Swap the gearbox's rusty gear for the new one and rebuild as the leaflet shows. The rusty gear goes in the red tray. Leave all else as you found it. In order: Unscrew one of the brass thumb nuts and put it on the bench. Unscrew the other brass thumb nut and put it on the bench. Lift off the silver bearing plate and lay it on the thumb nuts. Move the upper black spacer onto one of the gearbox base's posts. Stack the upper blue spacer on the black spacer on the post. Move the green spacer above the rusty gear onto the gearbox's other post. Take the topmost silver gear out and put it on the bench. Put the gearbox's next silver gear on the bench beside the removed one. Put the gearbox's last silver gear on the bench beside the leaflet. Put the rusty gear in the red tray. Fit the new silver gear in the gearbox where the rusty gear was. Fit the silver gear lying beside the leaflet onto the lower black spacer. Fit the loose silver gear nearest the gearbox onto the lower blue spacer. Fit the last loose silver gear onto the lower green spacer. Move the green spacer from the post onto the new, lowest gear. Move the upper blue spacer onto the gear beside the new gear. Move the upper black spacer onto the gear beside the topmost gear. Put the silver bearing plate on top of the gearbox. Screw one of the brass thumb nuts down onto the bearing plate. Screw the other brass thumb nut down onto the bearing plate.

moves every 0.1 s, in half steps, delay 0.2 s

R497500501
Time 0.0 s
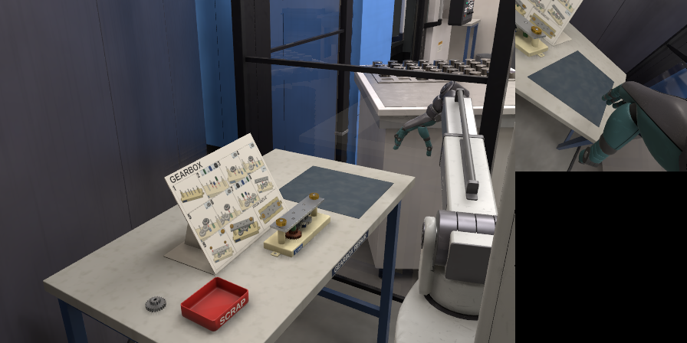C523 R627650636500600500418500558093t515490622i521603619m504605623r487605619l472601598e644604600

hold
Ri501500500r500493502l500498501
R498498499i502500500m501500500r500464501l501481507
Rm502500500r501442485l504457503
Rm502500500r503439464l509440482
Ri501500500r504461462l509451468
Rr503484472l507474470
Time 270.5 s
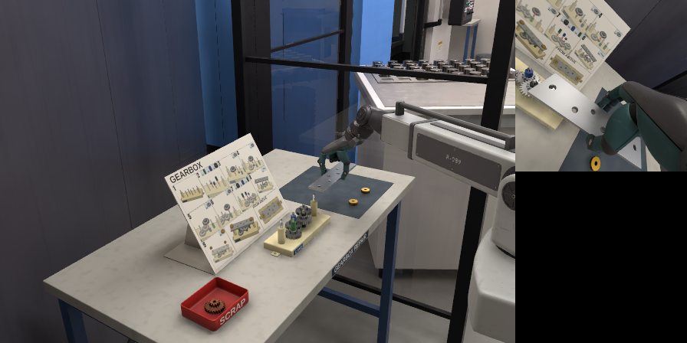C523 R554658608500600500417500556051t515513622i524578623m506579623r492529565l483531557e590607574

R421498422
R421500425
R425506427
R432514434
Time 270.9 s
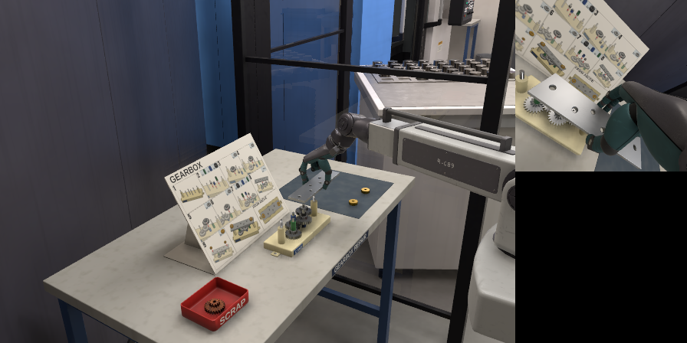C523 R537658591500600500417500557051t515513622i524578623m506579623r492529565l483531557e576607559

R457528458
R481538484
R498528499
hold
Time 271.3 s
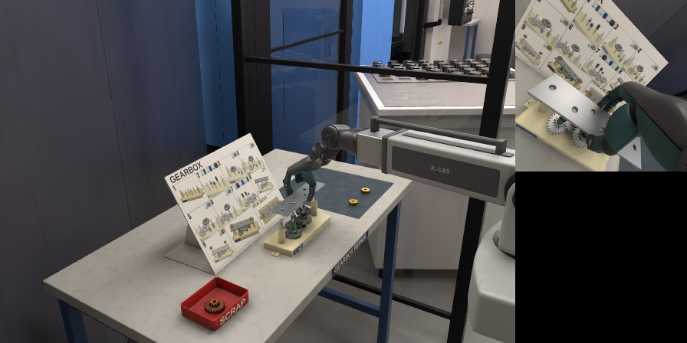C523 R525663579500600500417500556051t515513622i524578623m506579623r492529565l483531557e566610547

hold
R499498502
R499500502
R497506501500502500500
R496514502
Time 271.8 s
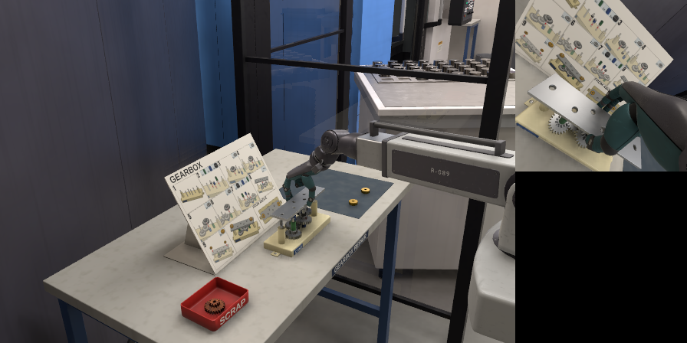C523 R525665579500600500417500556051t515513622i524578623m506579623r492529565l483531557e566613547

R498518503
R499520502
R499520502
R499522502
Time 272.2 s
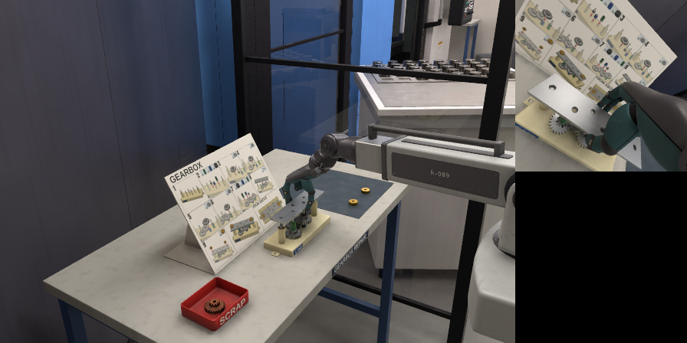C523 R525669580500600500418500557051t515513622i524578623m506579623r492529565l483531557e565615547

R501522503
R500520500
R500512500
hold
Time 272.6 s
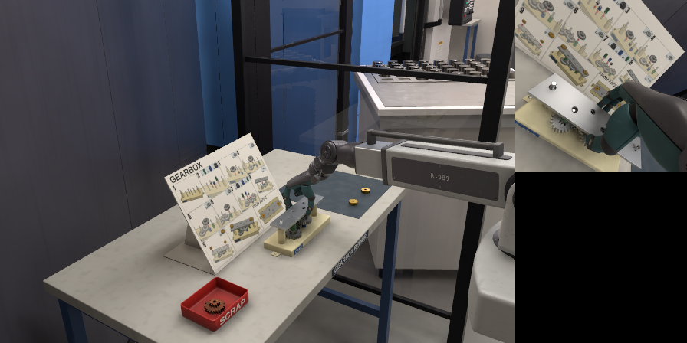C523 R525674580500600500418500557051t515513622i524578623m506579623r492529565l483531557e565620548

hold
Rt501518496i499490499m499491498
Rt500506500i500497500m500497500r500500499
Rt500499500i500501500m500501500r500500501
R499500502r499500500
Ri500501500m500501500r500500499
Rt500499500r500500499
Rt500497500i500503500m500503500
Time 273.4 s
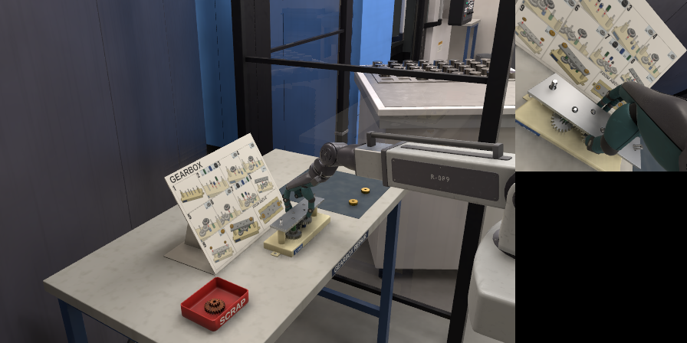C523 R525675580500600500418500557054t515511623i524580623m506580623r492529565l483531557e565621548

Rt500494499i500507500m500507500r500500503l500500503
Rt500492499i500509500m500509500r500501505l500499506
Rt500496500r500501505l500501509
Rt500499500l500500505
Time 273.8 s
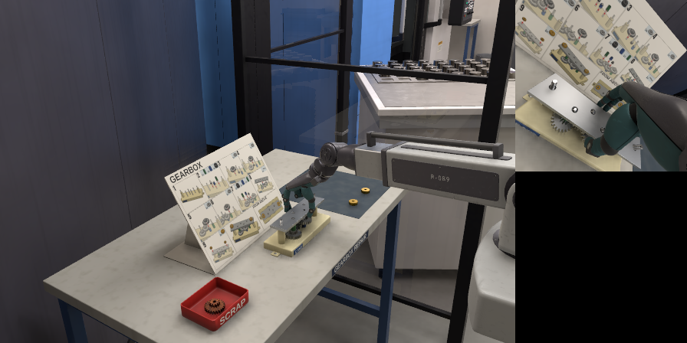C523 R525675580500600500418500557063t515507622i524585623m506585623r492529567l483531558e565621548

Rr499501503l500501503
Rt500501500r499501503l500501502
Rl500501502
R499496502r500501503l500501502
R499478502r500501503l500501502
R501456503l500501502
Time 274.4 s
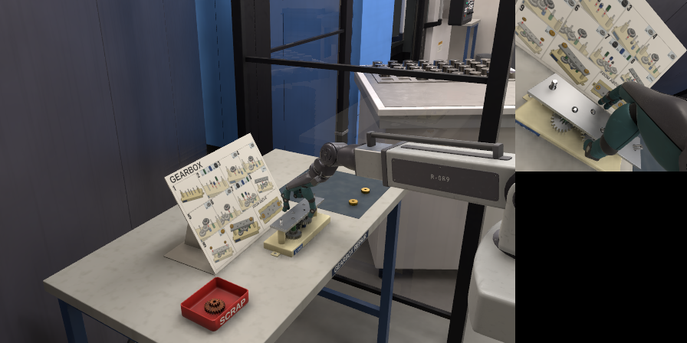C523 R525675580500600500418500557071t515505622i524590623m506590623r491531574l482532566e565621548

R506434506r500500502l500500504
R514426515
R536446540497502501500
R558472563497504501500
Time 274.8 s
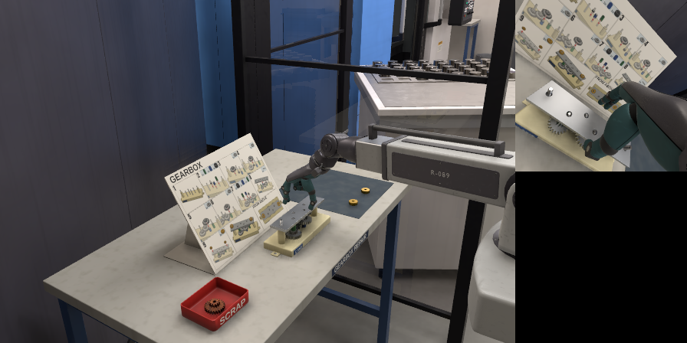C523 R525666580500600500418500557070t515505622i524590623m506590623r491531577l482532568e566614548

R570490574500504500500
R573498576501504498500
R574500579501506498500
R574500579
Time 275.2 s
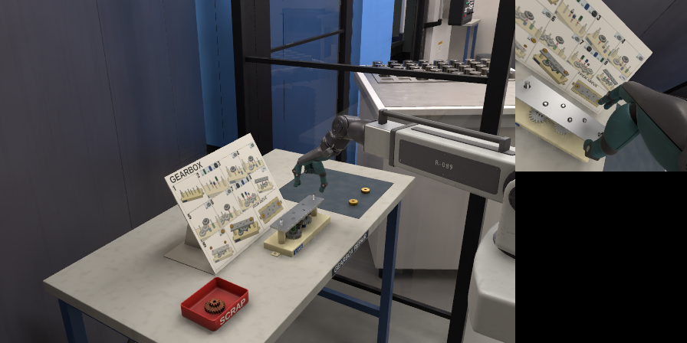C523 R536658591499600499419500559070t515505622i524590623m506590623r491531578l482532570e574607557

R575502577500504500500
R573502576500506500500
R573500576501506498500
R573500576501504498500
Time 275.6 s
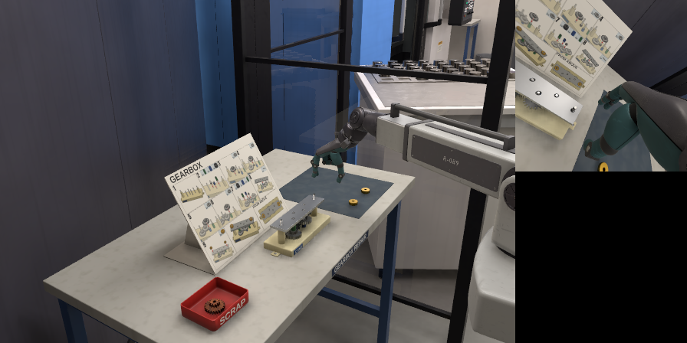C523 R552658608499600499421500561070t515505622i524590623m506590623r491531578l482532570e586607571

R573500576501504498500
R572500578501504498500
R573500576501504498500
R571504575501506498500
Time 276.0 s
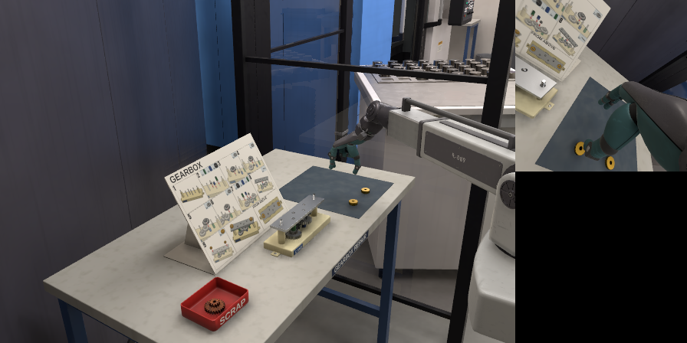C523 R568658624500600499423500564070t515505622i524590623m506590623r491531578l482532570e599607585

R569516572
R562532568503504499500
R550554553
R536572538500502500500
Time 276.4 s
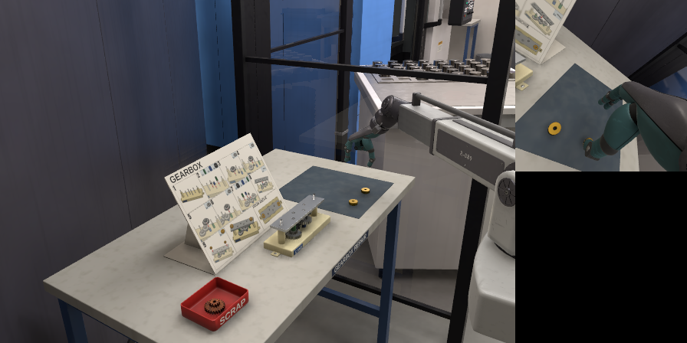C523 R584660640500600499425500566070t515505622i524590623m506590623r491531578l482532570e611608600

R518584520500502500500
R507584509
R499570502
R498552499
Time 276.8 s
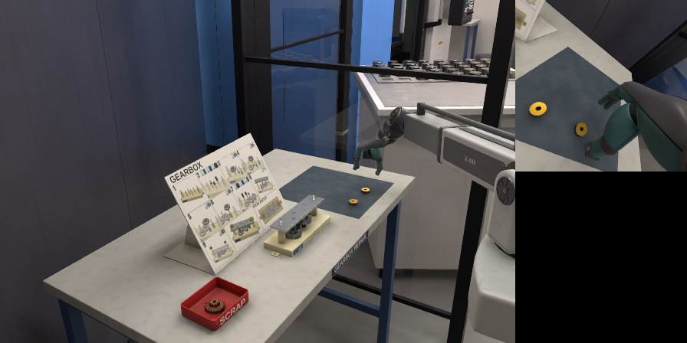C523 R592674648499600499426500567070t515505622i524590623m506590623r491531578l482532570e618621608

R498528499
hold
hold
R498500499
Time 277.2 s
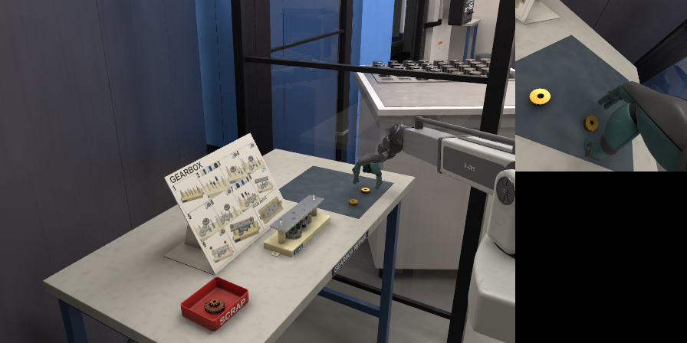C523 R593685649500600500426500568070t515505622i524590623m506590623r491531578l482532570e618631608

hold
R497508501t500504500i500497500m500497500
R497518501t500507500i500494500m500493500
R497526501t500510500i500491500m500490500
R497528501t500510500i500490500m500489500
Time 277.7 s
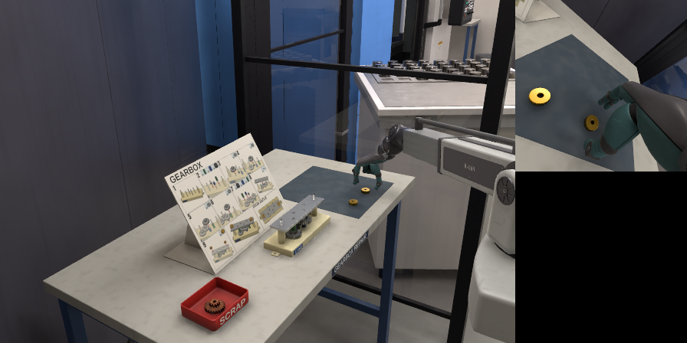C523 R592687649500600500426500568067t515507622i524588623m506589623r491531578l482532570e618631608

R497522501i500494500m500495500
Rt500505500i500494500m500495500
Rt500499500i500498500m500497499
Rt501512497i499490499m500488497r500499497l501500498
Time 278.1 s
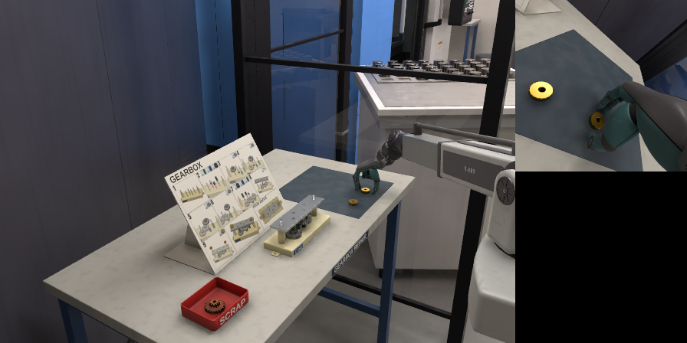C523 R592692649500600500426500568046t515517622i524578623m506578623r491531578l482532570e618636609

Rt500497500i500499500m500499500r500500499l500501500
Rt500499500
Rt499499501i500500501m500501501r500500501
Rt500506500i500494500m500496500
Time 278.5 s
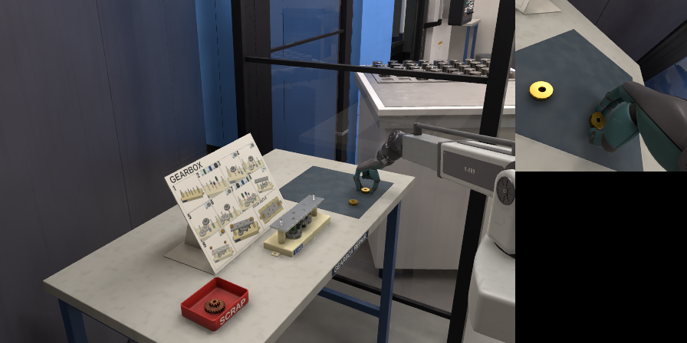C523 R592692649500600500426500568036t515521621i524573623m506572622r491531577l482532569e618636608

Rt500510500i500494500
Rt500505500i500494500m500496500
Rt500504500i500495500m500496500
Rt500498500i500499500m500496500
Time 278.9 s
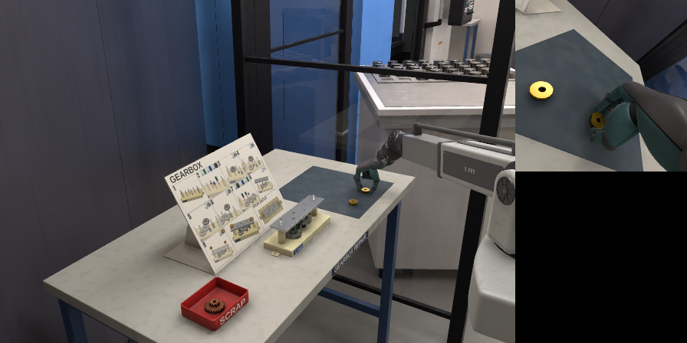C523 R592692649500600500426500568029t515525622i524569623m506570622r491531578l481533570e618636608

Rt500505499i500495499m500499500r500500499
Rt501513496i499493498m500497498r500499497l501499498
Rt502518495i499491498m500495498r500499496l502499496
Rm500494498r500499496
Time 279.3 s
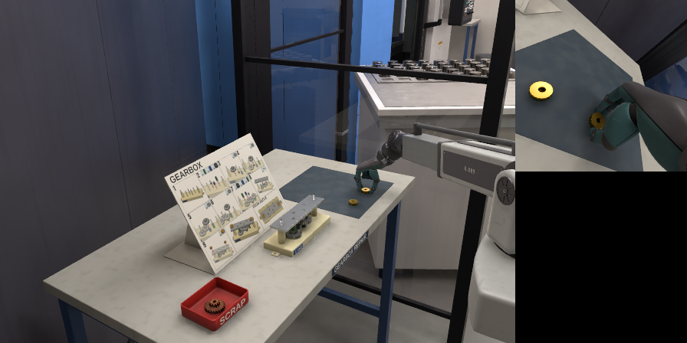C523 R592692649500600500426500568027t515525622i524567623m506568623r491531578l481533570e618636609

Ri498490498r500499496l502499496
Rm499493498r500499496l501499496
Rt503516495i498489498r500499496
Rr500499496l501499496
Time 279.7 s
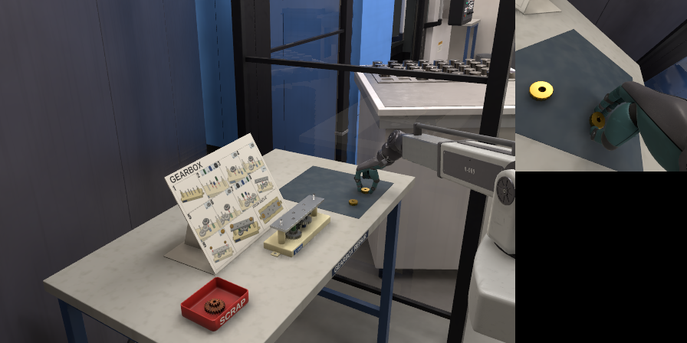C523 R592692649500600500426500568025t514527622i524567623m507567622r492530574l483531565e618636608

Rr500499496l501500496
Rt503517494r500499496
Rt502518494m500493497r500499496l500500498
R498488499
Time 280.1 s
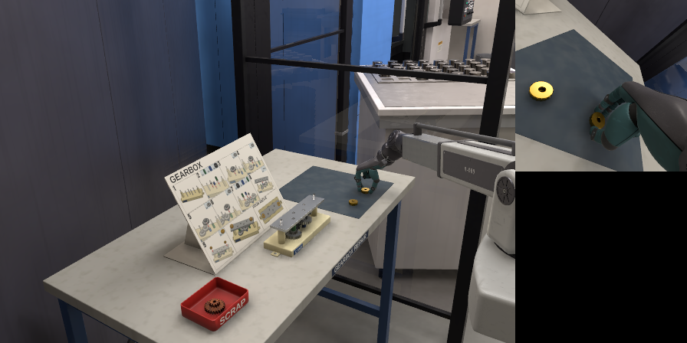C523 R592692649500600500426500568025t515527622i524567623m506567622r492528569l484530560e618636608

R498466499i499488497r500500497l500500498
R499440502
R499418502
R496410495m500493498r500501498
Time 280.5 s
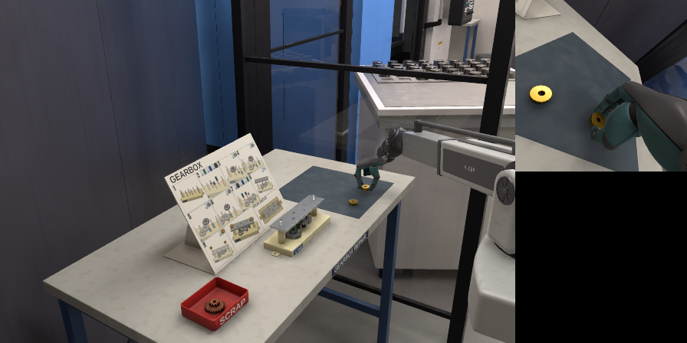C523 R592687649500600500426500568025t515527622i524567623m506567622r492528566l483530557e618633608

R488406488
R475414476
R458426456t504517494r500500498
R442448437500498500500
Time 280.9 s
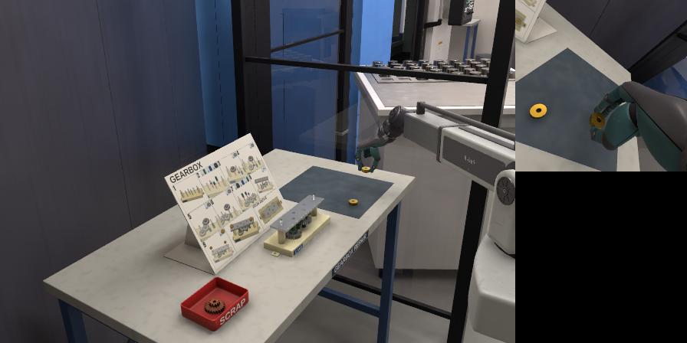C523 R591668647500600500426500568024t514527622i525566623m506567622r492529565l483531556e617618607

R432472427
R425490420498498499500
R424498417498496499500
R424500417
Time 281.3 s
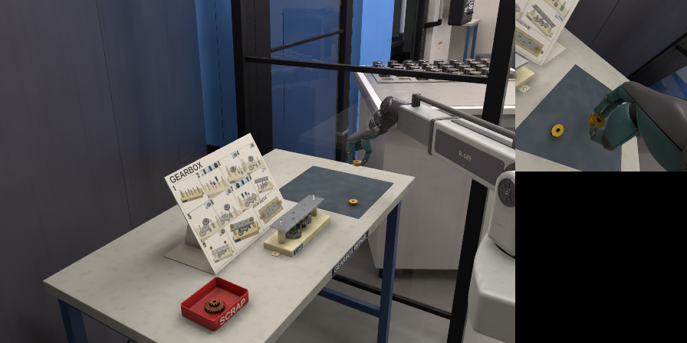C523 R579658634500600501426500567025t515527622i525566623m506567622r492528564l483531556e608608595

R424500417
R424500417499498502500
R424500417
R424500417499498502500
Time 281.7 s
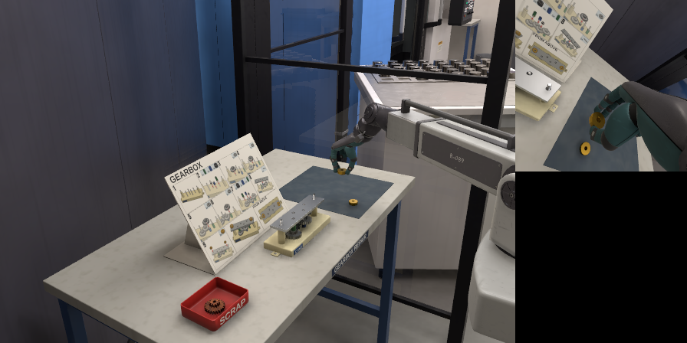C523 R563658616501600500425500566025t515527622i525566623m506567622r492528564l483531556e595607579

R424500417500496500500
R424500417
R423500419
R424500417497498501500
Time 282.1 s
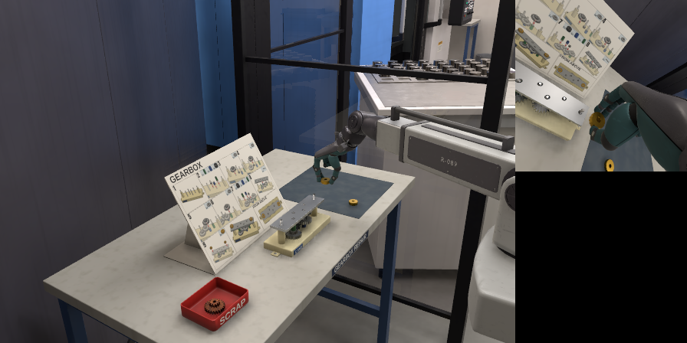C523 R547658598500600501423500564025t515527622i525566623m506567622r492528564l483531556e583607562

R424500417
R426500418499496502500
R426500418
R426500418
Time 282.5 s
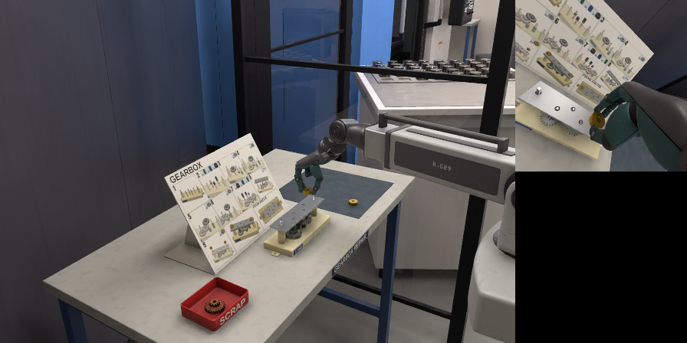C523 R530658580500600500423500564025t515527622i525566623m506567622r492528564l483531556e570607547

R426500421500498500500
R440506436
R460514457
R480514479497498501500
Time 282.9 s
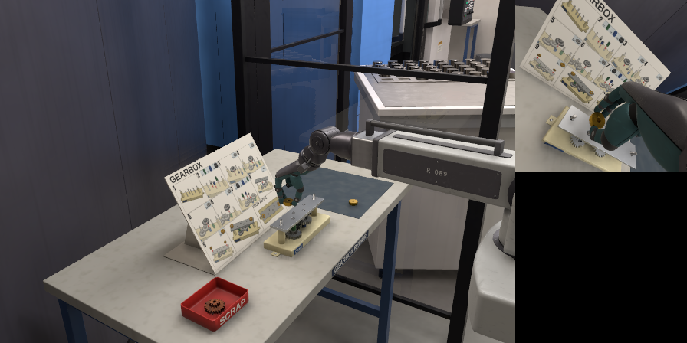C523 R515658563500600501422500562025t515527622i525566623m506567622r492528564l483531556e558607533

R492506493
R497502501
hold
hold
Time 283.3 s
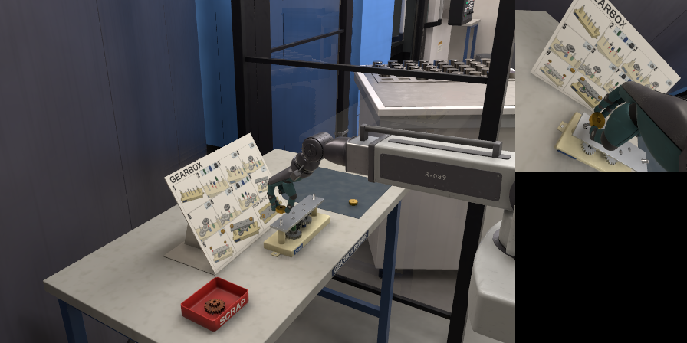C523 R511661558500600500421500562025t515527622i525566623m506567622r492528564l483531556e554609528

hold
hold
R501498503
hold
R501500503
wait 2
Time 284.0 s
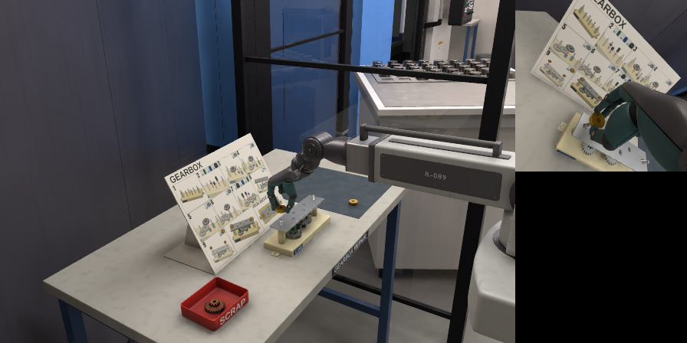C523 R511660559500600500421500562025t515527622i525566623m506567622r492528564l483531556e554609529

R499518502
R499534502
R499536502
R498526503
R499524502
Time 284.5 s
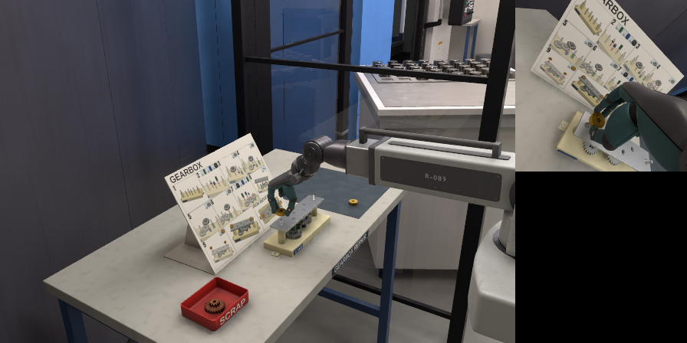C523 R511664559500600500421500561025t515527622i525566623m506567622r492528564l483531556e554612529

R499522502
R499514502
hold
hold
